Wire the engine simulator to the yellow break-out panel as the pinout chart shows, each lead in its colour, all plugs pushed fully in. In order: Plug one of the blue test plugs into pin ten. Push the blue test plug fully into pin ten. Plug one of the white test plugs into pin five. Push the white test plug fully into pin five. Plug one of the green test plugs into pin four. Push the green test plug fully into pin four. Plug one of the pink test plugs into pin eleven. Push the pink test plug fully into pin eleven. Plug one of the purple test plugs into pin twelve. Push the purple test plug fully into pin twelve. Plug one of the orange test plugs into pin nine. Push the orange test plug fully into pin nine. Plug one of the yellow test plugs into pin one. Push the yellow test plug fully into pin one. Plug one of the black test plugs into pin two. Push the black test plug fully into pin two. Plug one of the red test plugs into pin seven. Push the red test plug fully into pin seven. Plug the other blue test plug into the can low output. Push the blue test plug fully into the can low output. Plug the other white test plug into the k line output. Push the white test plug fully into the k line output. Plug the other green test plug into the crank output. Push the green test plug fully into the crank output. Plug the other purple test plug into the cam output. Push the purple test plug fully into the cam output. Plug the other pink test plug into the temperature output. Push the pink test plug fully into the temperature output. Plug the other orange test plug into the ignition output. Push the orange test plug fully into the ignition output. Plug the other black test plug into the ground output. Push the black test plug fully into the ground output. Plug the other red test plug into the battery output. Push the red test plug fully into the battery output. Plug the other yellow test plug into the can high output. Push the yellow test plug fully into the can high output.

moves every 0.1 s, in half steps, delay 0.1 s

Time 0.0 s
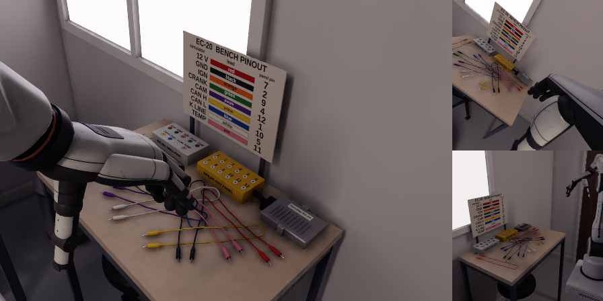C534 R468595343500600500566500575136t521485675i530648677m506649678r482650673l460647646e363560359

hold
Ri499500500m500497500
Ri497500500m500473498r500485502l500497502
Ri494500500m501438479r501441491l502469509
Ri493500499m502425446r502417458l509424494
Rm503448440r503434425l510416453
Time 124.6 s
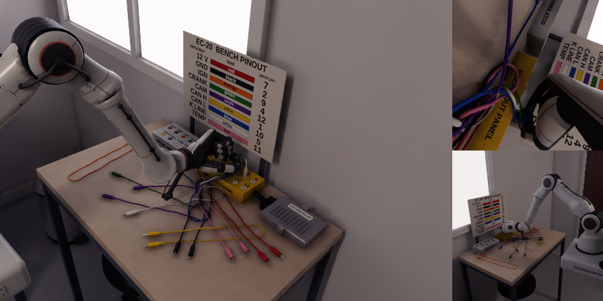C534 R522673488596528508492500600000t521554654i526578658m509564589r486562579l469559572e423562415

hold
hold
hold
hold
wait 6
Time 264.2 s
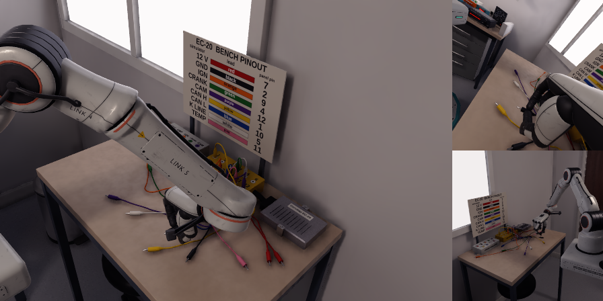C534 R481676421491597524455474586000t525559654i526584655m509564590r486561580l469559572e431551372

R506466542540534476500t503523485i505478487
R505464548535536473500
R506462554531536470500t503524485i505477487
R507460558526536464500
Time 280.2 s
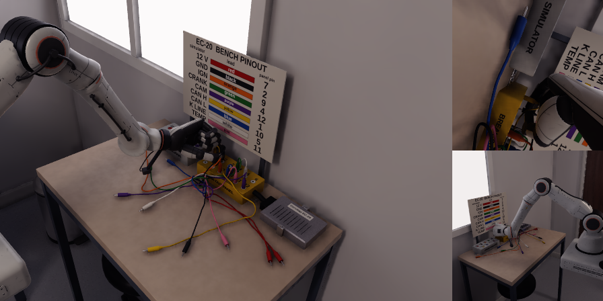C534 R509675498593529476525500597000t521560655i526584658m509564589r486561579l468559572e410567431

hold
hold
hold
R501504496
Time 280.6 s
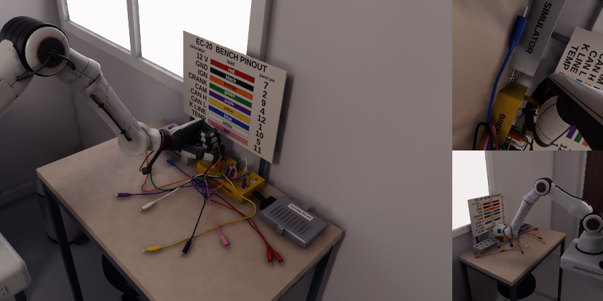C534 R509675498593529476525500597000t521560654i526584658m509564589r486561579l468559572e410567431

R503506495
hold
R499508496
hold
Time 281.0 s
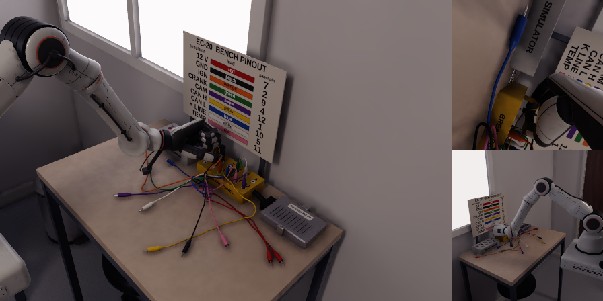C534 R509675498593529476525500597000t521560654i526584658m509564589r486561579l468559572e410567431

R497510494498500500500
R498510492
R500510490
hold
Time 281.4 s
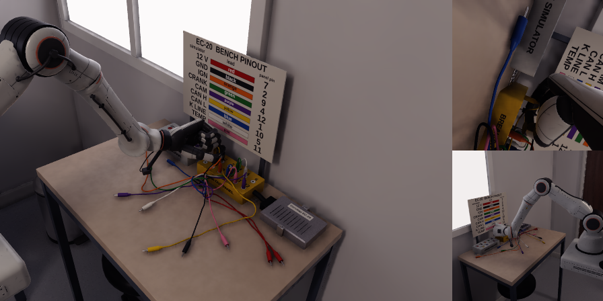C534 R509675498592530476525500597000t521560654i526584658m509564589r486561579l468559572e410567431

R501508494
hold
hold
R499502496500500500500i505474483r500500501
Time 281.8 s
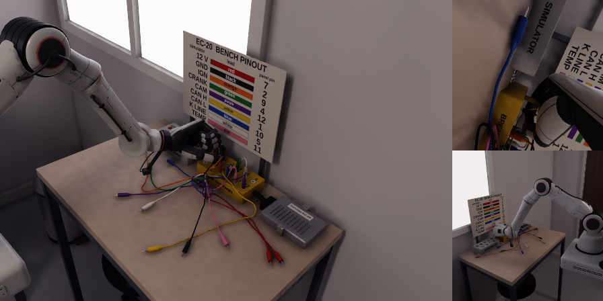C534 R509676498592530476525500597000t521560654i526584658m510564589r486561579l468559572e410567431

R500498498t506517489i503479488m500499504r500499502l501499502
Rt504502496i501490494m499499508r500497509l501497507
R500496498500500500500t504491500i501499498m499497512r500498509l501497510
R504484499502500510500t503490500i500501499r500499506l501498508
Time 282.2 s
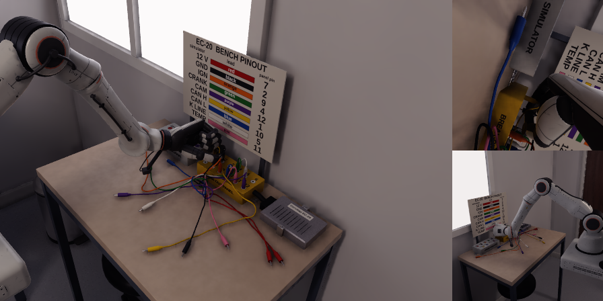C534 R509675498592531476525500597000t522557654i525583657m509562595r486559585l469557577e410566430

R510474500504500522500t502491501m500500506r500500503l501499505
R513468502507500527500m500501507r500500503
R508474500507500527500t500499500m500501506r500500503l501500502
R504482499505500517500t500502500m500501503r500500503
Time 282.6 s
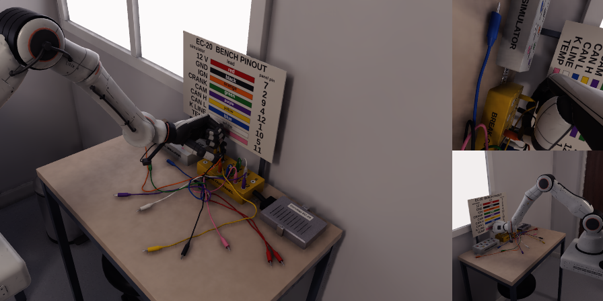C534 R511672498586545478525500597004t525547655i525585656m509560604r486558591l470555584e410559424

Rt499502500r500499502
R500498498
Rt499503500i500498500m500501500r500499501
Rt500505500i500495500
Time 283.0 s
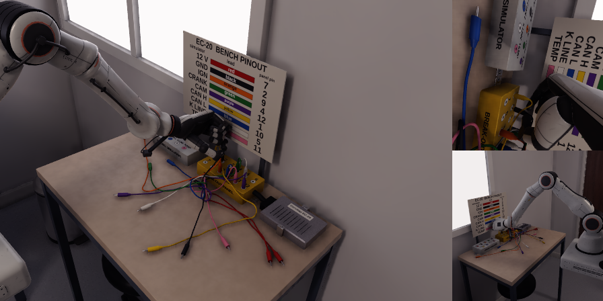C534 R511671499584550479525500597003t524549655i525585656m509561606r486558593l470555585e410558423

hold
Rt500504500i501495500
Rt500498500i501495500
Ri501495500
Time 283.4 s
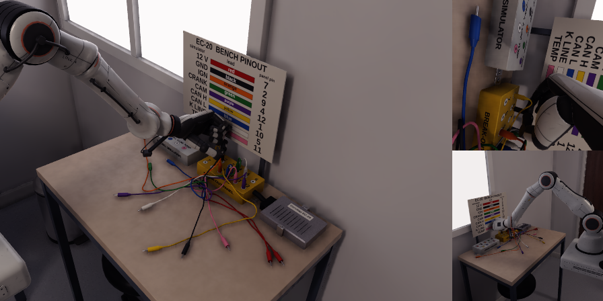C534 R511671499584550479525500597000t524554655i526579657m509562606r486557594l470555585e410558423

Rt501504498i501496498m500500499
Rt502516493i502488493m500500496r500500496l500501497
R500498498t502521490i503484489m500499495l501500496
Rt502520490i503483489m500500495r500500496l501501496
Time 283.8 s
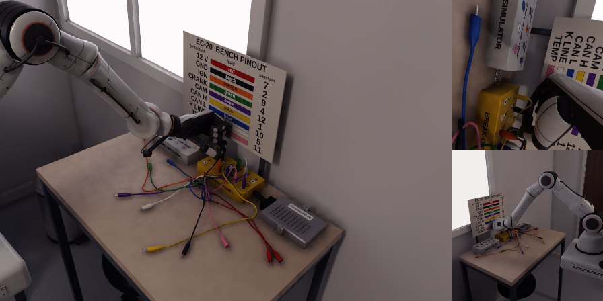C534 R511671499584550479525500597000t525554654i527576656m509562603r486557591l470556583e410558423

Rm500500495r500500496l501501496
Rt503520489i504482489m500500496r500500496
Rt503522488i504480487m500500496r500501496l500501497
Rt504523486i505479486m500500496r500501496l500501497
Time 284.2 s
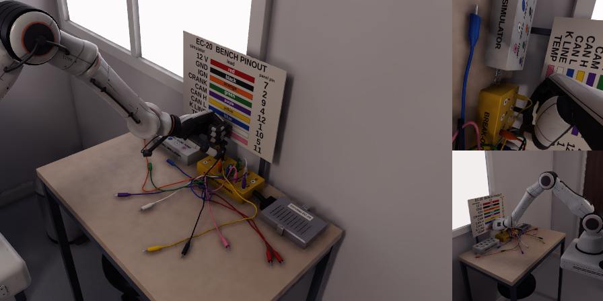C534 R511671499584550479525500597000t524555654i526576656m509562597r486557586l470557578e410558423

R498504498t504524486m500500496r500501496l500501497
R498510498i505478486m500500496r499501496l500501497
R498518498t504526485i505477485m500501497l500501497
R497526496m500501497r499502498l500501498
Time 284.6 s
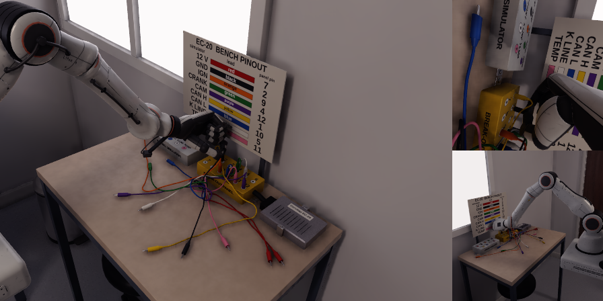C534 R511671499584550479525500597000t524555654i526576656m509562591r486559581l469558574e410559424

R495534495
R495536495m500501499r500502499
R495544493
R494552491
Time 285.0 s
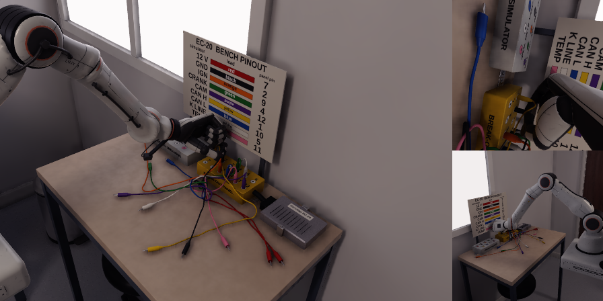C534 R511673499585549479525498597000t521556654i526576656m509563589r486560580l469559573e411561425

R494556491
R492560491
hold
hold
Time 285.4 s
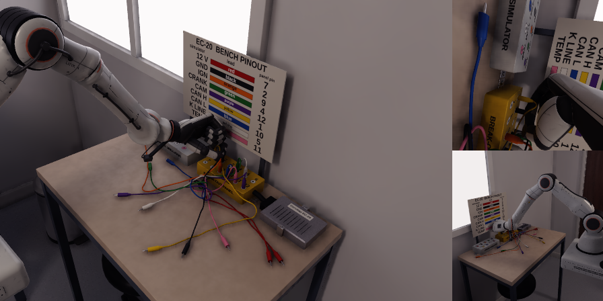C534 R511674499585549481524496597000t520556653i526576655m509564589r486561580l469559572e411561425

hold
R494556491
R494538491
R495518493
R497502494
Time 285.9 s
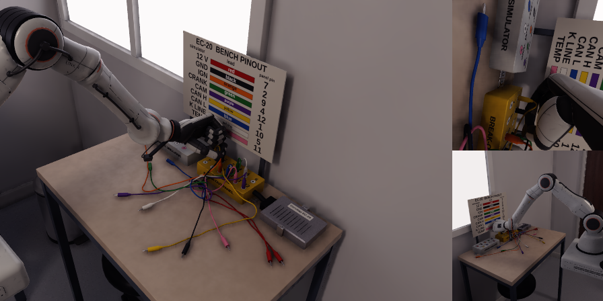C534 R511674499584550480524497597000t520556653i526577656m509564589r486561580l469559572e411560425

R497492494t508525486
R497488496t506518491i504484490m500500503r500499502l501499502
Rt503503497i501497497m500499508r500499505l500499505
Rt502494500i499507500m499499513r500497512l501497509
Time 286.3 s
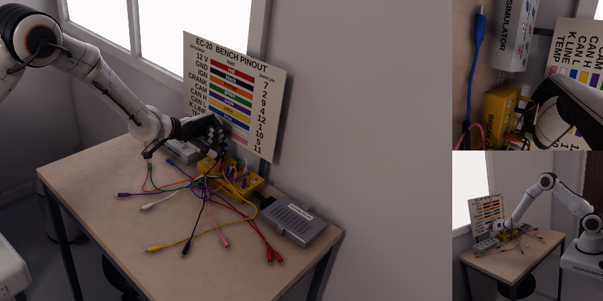C534 R511673499584550479525500597000t523556654i526577656m509563591r486560581l469559574e410559424

Rt501492500i499509500m499499511l501498506
Rt500493501i499509501m500500507
R499500496i500503501r500500503l500500502
Rt500499500m500500502
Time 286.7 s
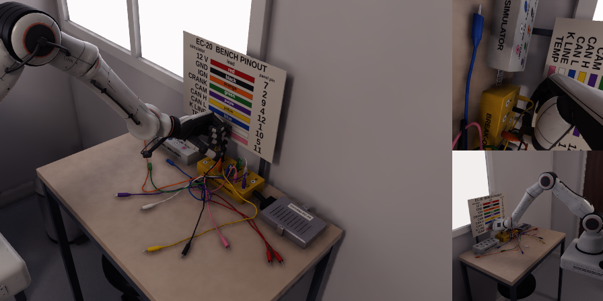C534 R511672499584550479525500597004t524548654i525585656m509562604r486557592l469556581e410559424

Rt500501500i500499500l500500502
Rl501500502
hold
Rl501499501
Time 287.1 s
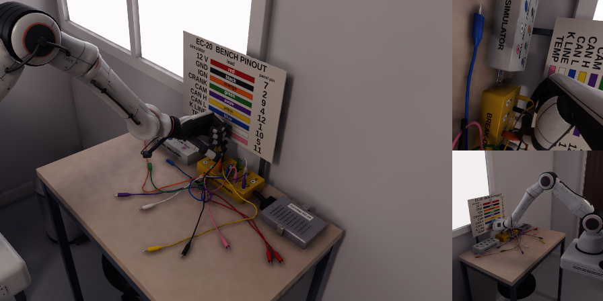C534 R511672499584550479525500597004t525548655i526586657m509562605r486557594l470556584e410559424

R500498498
R496492499
R490484502
R478468504
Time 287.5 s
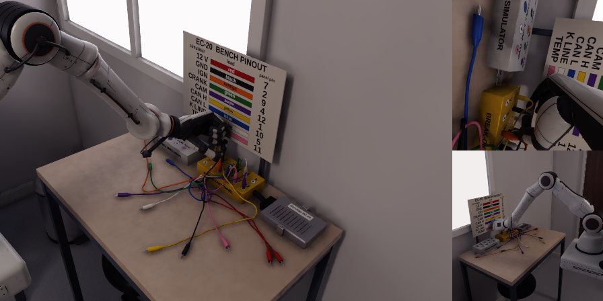C534 R510670499584550479525500597004t525548655i526586657m509562605r486557594l470555585e409557424

R466454504
R456446492i500499500
R452448475
R458456453
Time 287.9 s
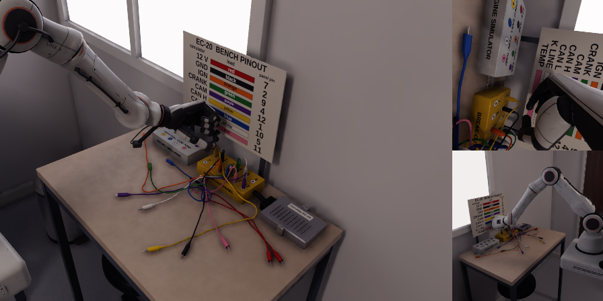C534 R501660497584550479524499597004t525548655i526586657m509562605r486557594l470555585e402549418

R467470435
R479482435
R488492449
R496498468
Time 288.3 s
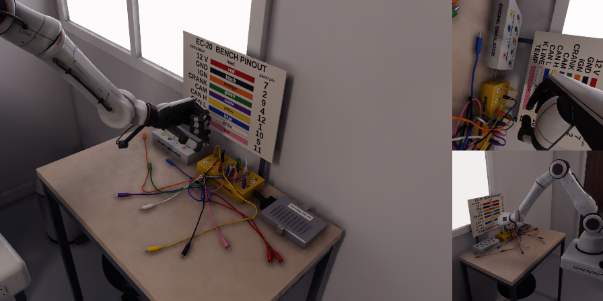C534 R496655485584550480524499597004t525548655i526585657m509562605r486557594l470555585e398541410

hold
hold
hold
hold
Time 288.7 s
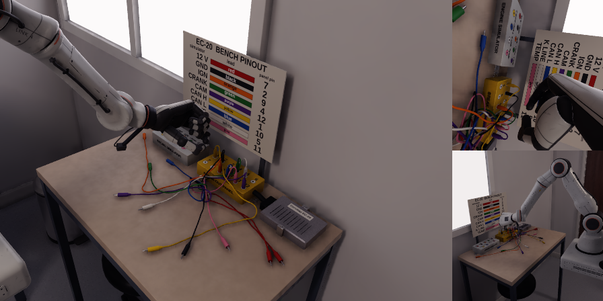C534 R496656484584550479525500597004t525548655i526585657m509562605r486557594l470555585e398541410

B500495500
B499485500
B498473500
B498461501
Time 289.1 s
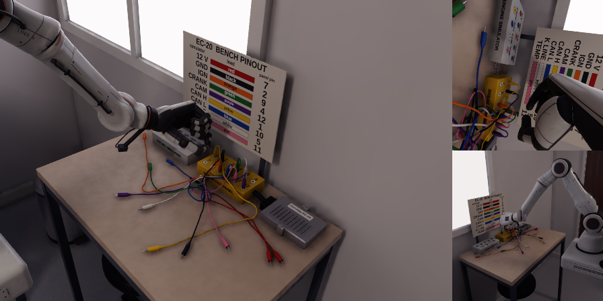C534 R500655480584550478525500597004t525548655i526585657m509562605r486557594l470555585e402541405

B498451501
B497444501
B496439501
B496436501
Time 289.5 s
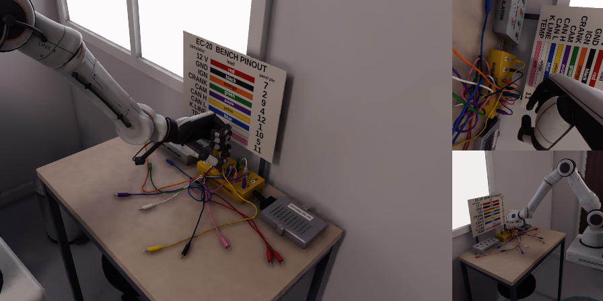C534 R514656466584550479525500597004t525548655i526585657m509562605r486557594l470555585e414541394

R499498496 B496437501
B497440501
B497444501
B497451500
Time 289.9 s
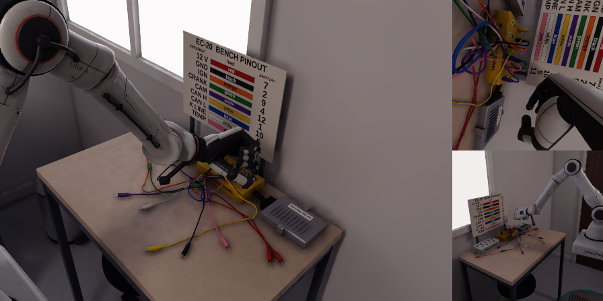C534 R533655447584550479524500597004t525548655i526585657m509562605r486557594l470555585e433541375

B497460500
B498471500
B499484501
hold
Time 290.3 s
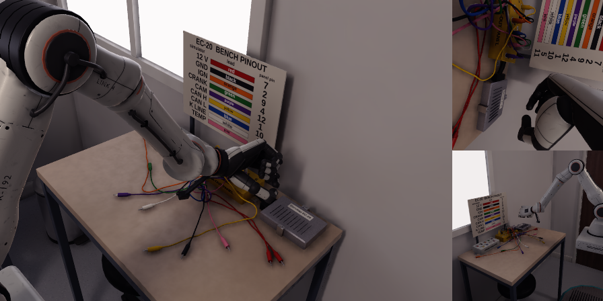C534 R545656436584550480524500597004t525548655i526585657m509562605r486557594l470555585e447541361

hold
hold
hold
hold
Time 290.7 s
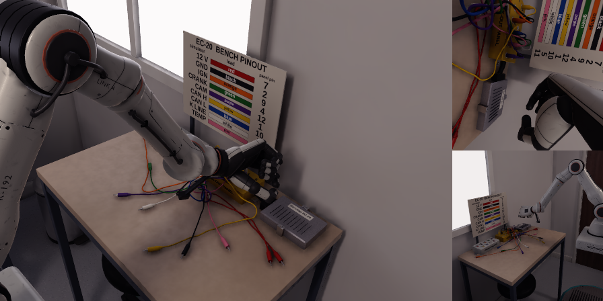C534 R544656436584550479524500597004t525548655i526585657m509562605r486557594l470555585e447541361

R498498492501494496500
R496500489502488491500
R494504481506478489500
R493508475508470488500
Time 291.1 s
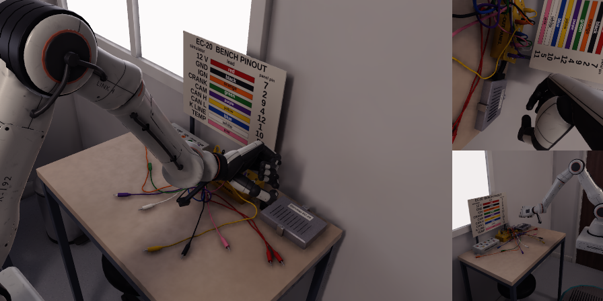C534 R544655435587547485518498598004t525548655i526585657m509562605r486557594l470555585e447540360

R492514471513464491500
R493518473515462495500
R495520473518460499500
R497518472519458502500
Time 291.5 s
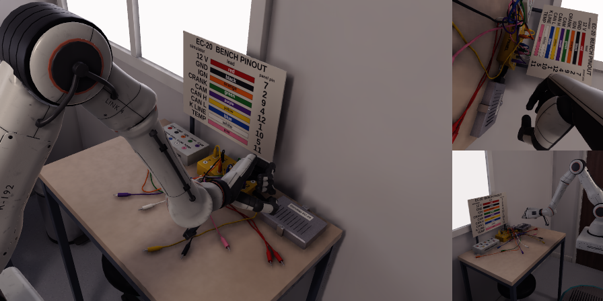C534 R543658431590541518487486598004t525548655i526585657m509562605r486557594l470555585e456541354

R496518470520456508500
R498520470521454512500
R503520471519452515500
R503520473515448515500
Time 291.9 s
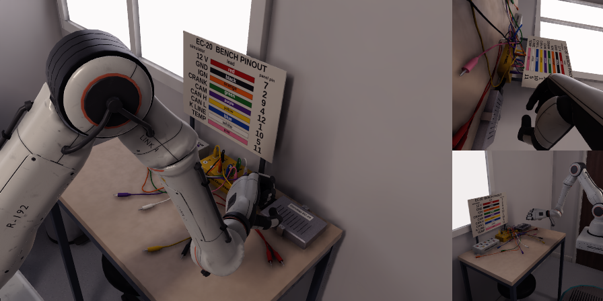C534 R541663427575542552457471586004t525548655i526585657m509562605r486557594l470555585e471548346

R503518473509444515500
R505516475502442512500
R508514478495442507500
R506514480490442502500
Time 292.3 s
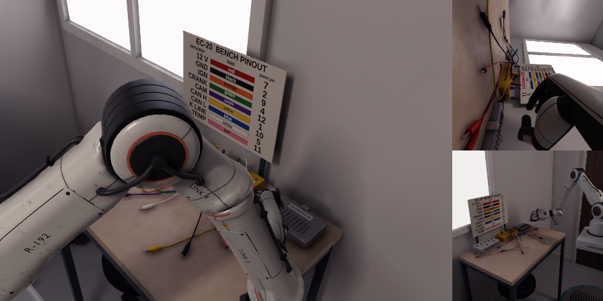C534 R540666424543546578429464561004t525548655i526585657m509562605r486557594l470555585e485559339

R505512483483444497500
R506510487478448494500
R506506491472450491500
R505506493467452488500
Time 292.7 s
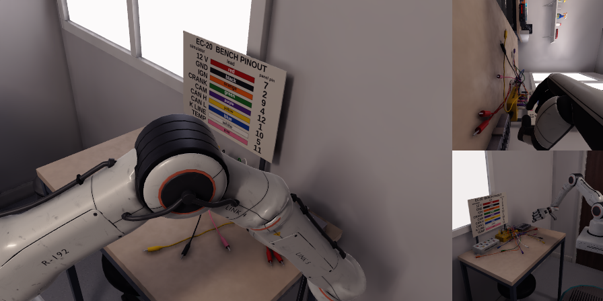C534 R540670421513557581409475532004t525548655i526585657m509562605r486557594l470555585e491568340

R505504495465454486500
R502502498464456484500
R500502500462458483500
R498502500460462481500
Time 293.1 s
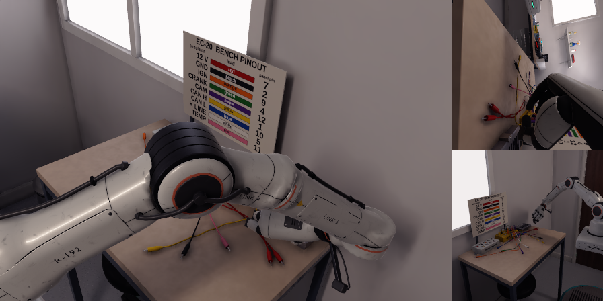C534 R540672419496573568401489507004t525548655i526585657m509562605r486557594l470555585e492573345

R498502502455464480500
R496500503455466478500
R495502505455468478500
R495504505453470478500
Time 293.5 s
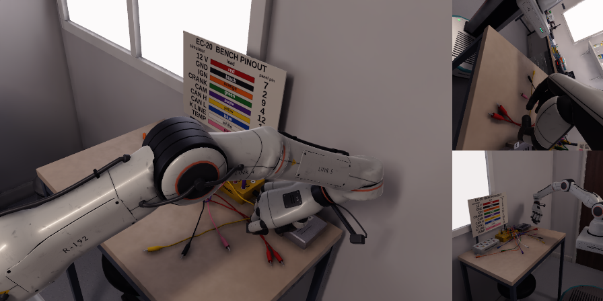C534 R539674418495593536402503478004t525548655i526585657m509562605r486557594l470555585e488578359

R493506505453472477500
R491510504452472475500
R490514502452472475500
R490516502455474476500
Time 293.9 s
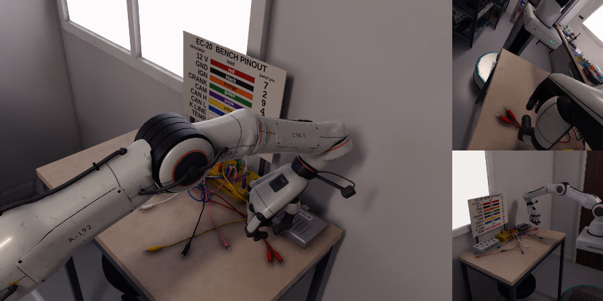C534 R538677416508600502410508457004t525548655i526585657m509562605r486557594l470555585e483584371

R490518502459478479500
R490514502470484481500
R492510502479490488500
R496502501488494492500
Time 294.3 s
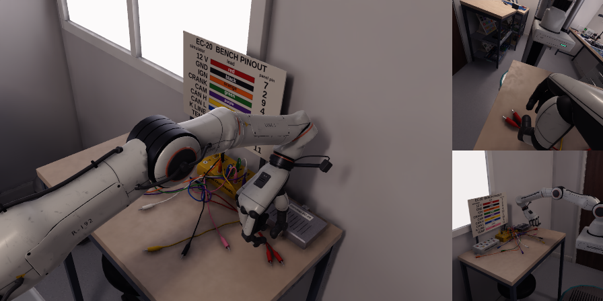C534 R538680415522596480417507444004t525548655i526585657m509562605r486557594l470555585e478590380

hold
hold
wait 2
R498500498
R495500497
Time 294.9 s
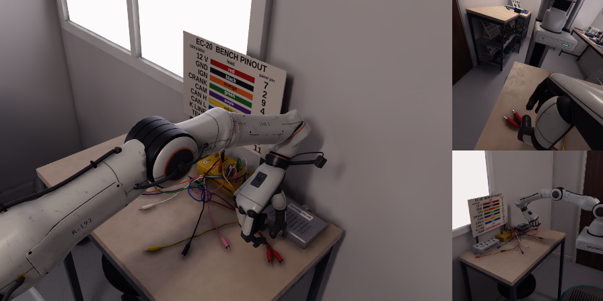C534 R538680415523595479418507443004t525548655i526585657m509562605r486557594l470555585e478591381

R495500497
hold
hold
R499502496502506500500
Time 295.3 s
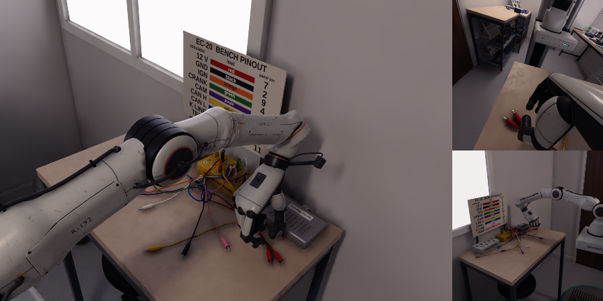C534 R537680415523595479418507443004t525548655i526585657m509562605r486557594l470555585e477590381

R502506491502512502500t500503498i500496498m500500499r500500499l500500499
R505510483504520501500t500501500i500498500m500500501r500499500l500501500
R506514478506528501500t500504499i500496499m500500499r500500499l500501499
R506516477506532501500t501507497i501493497m500500496r500500496l501501497
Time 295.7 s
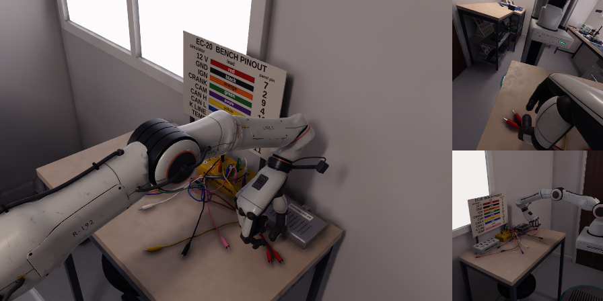C534 R538682413520595478412508453001t525550654i526583656m509561605r486557594l470556584e480592378

R506518478508530500500t500499500i500501500m500500501r500500501l501500501
R506518477508530500500m500500502r500500502l500499502
R506516477508530500500t499496502
R506516478506528499500
